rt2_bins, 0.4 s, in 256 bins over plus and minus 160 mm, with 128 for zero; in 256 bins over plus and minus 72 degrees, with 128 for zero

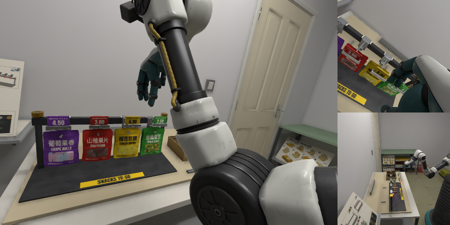R 571 -334 1159, 5 -3 -100, 91 -42 5, 40, tips 15 19 124, 24 74 125, 7 75 126, -10 40 66, -22 39 59. Base. Camera 280 -29 1230, 56 -80 -24, -79 -60 14

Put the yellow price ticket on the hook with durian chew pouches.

1 128 128 128 128 128 128 148 128 128 128 128 128 128 128 128 128 128 128 128 128 128 128 128 128 128
